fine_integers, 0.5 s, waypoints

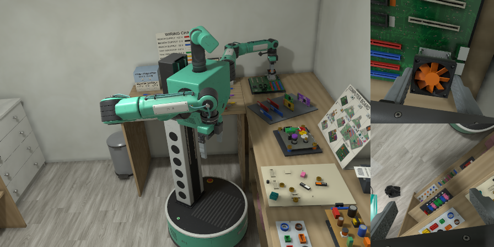R 382 -453 359, 0 0 -100, 0 100 0, 110. L 86 949 100, 0 0 -100, -51 86 0, 59. Base. Camera 935 -1310 1085, -53 68 -51, 82 56 -11
38221,-45267,35874,-17,-31400,4,11000,8638,94866,10001,-8252,30265,27,5887,0,0,0

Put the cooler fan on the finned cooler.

38224,-45258,35876,-17,-31401,-16,11000,8586,94832,8658,-8255,30267,29,5307,-10,12,2
